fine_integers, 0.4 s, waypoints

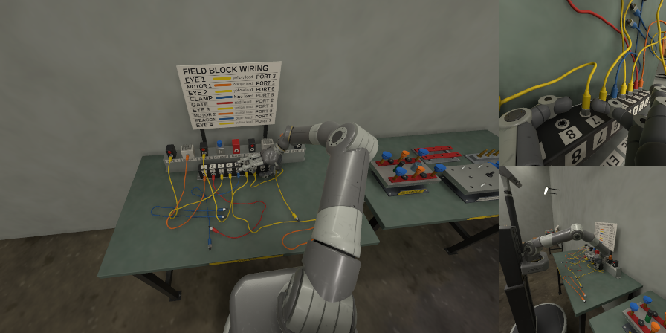R 678 20 36, -10 61 -79, 2 79 61, 31, tips 0 -30 158, 30 117 163, 0 24 160, -30 115 164. Base. Head -8 47. Camera 19 146 815, 67 -9 -73, -14 -99 0
67831,2045,3556,192,-28790,-9859,3068,0,-2975,15823,3034,11728,16300,0,2423,16039,-3034,11462,16442,0,0,0,-1379,8215

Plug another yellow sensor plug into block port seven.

67694,1761,3841,272,-28725,-9875,2888,0,-3007,15727,3034,12428,15700,0,2281,15959,-3034,12439,15773,11,0,0,-1376,8217
